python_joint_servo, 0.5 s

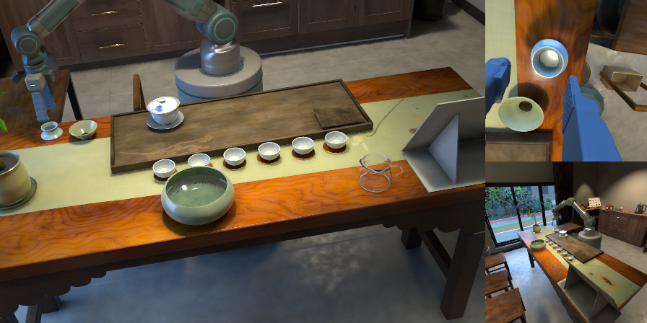R joints 91 43 77 -3 62 -150, 7 -643 63, -4 3 -100, -87 49 5, 70. Torso joints 47. Base. Camera 1690 -800 977, -70 36 -61, 50 86 -6
arm.servo_j([1.592, 0.745, 1.350, -0.046, 1.075, -2.625])
arm.gripper.move(0.070)
torso.move(0.047)
base.move(0.000, 0.000, 0.000)

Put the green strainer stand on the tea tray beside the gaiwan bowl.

arm.servo_j([1.599, 0.812, 1.320, -0.048, 1.037, -2.630])
